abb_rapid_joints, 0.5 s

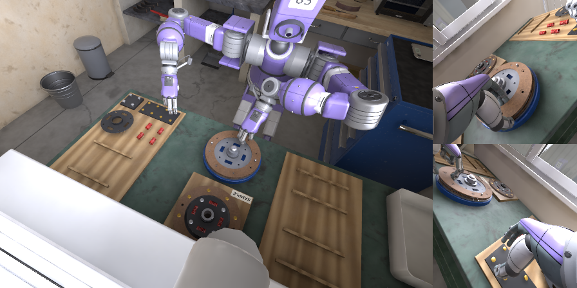R joints 129 108 -91 135 88 -56 5, 382 -339 68, 0 0 -100, 92 39 0, 52, tips 15 13 125, 24 80 126, 6 80 125, -10 40 66. L joints 141 26 -106 141 56 -82 105, 395 1 51, 1 2 -100, -97 26 -1, 32, tips 15 -22 124, 23 -69 126, 6 -69 126, -10 -43 56. Torso joints 287. Base. Camera 960 51 730, -57 -17 -80, -39 92 7
T_ROB_R: MoveAbsJ [128.7,107.8,-90.7,134.9,88.1,-55.7,4.8], vmax, fine, tool0;
T_ROB_R: g_MoveTo 51.9;
T_ROB_R: Set_thumb [15.4,13.4,124.7];
T_ROB_R: Set_index [24.1,80.4,125.7];
T_ROB_R: Set_middle [6.2,80.3,125.3];
T_ROB_R: Set_ring [-10.2,40.1,65.8];
T_ROB_L: MoveAbsJ [141.3,26.0,-106.0,140.6,55.5,-82.3,105.0], vmax, fine, tool0;
T_ROB_L: g_MoveTo 32.4;
T_ROB_L: Set_thumb [14.5,-21.7,124.3];
T_ROB_L: Set_index [23.3,-69.0,125.6];
T_ROB_L: Set_middle [6.3,-69.4,125.7];
T_ROB_L: Set_ring [-10.1,-43.2,56.1];
Set_torso [287.0];
Set_base [0.0,0.0,0.0];

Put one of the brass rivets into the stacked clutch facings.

T_ROB_R: Set_thumb [15.4,13.1,124.7];
T_ROB_R: Set_index [24.0,80.3,125.7];
T_ROB_R: Set_middle [6.2,80.2,125.3];
T_ROB_R: Set_ring [-10.2,40.2,65.6];
T_ROB_L: MoveAbsJ [141.3,26.0,-106.0,140.7,55.3,-82.4,105.1], vmax, fine, tool0;
T_ROB_L: g_MoveTo 43.2;
T_ROB_L: Set_thumb [14.5,-18.3,124.3];
T_ROB_L: Set_index [23.3,-76.0,125.6];
T_ROB_L: Set_middle [6.3,-75.9,125.6];
T_ROB_L: Set_ring [-10.1,-41.1,61.7];
Set_base [-0.1,0.0,0.0];
